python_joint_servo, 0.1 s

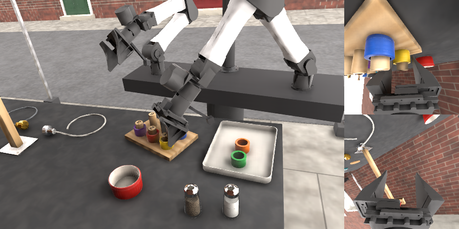R joints -19 -64 164 7 75 26, 314 -318 226, 96 -4 -28, 18 85 49, 75. L joints 43 38 104 -6 91 1, 437 -53 41, 52 -46 -72, 67 74 0, 53. Camera 1015 316 544, -74 -44 -51, -46 88 -10
right.servo_j([-0.323, -1.111, 2.860, 0.122, 1.303, 0.456])
right.gripper.move(0.075)
left.servo_j([0.759, 0.669, 1.823, -0.113, 1.591, 0.016])
left.gripper.move(0.053)

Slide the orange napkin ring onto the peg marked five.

left.servo_j([0.759, 0.554, 1.834, -0.019, 1.594, 0.023])
